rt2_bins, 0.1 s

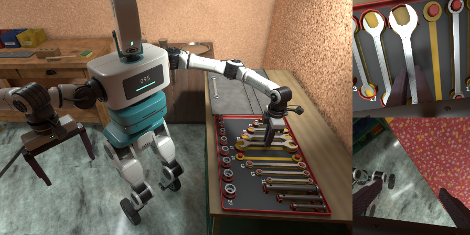R 299 -411 258, 0 0 -100, 0 -100 0, 128. L 591 320 46, 0 0 -100, 68 -73 0, 16. Base. Camera 860 -439 787, -60 50 -63, 67 74 -5

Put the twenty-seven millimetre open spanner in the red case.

0 128 128 128 128 128 128 0 128 128 124 128 128 128 254 128 128 128
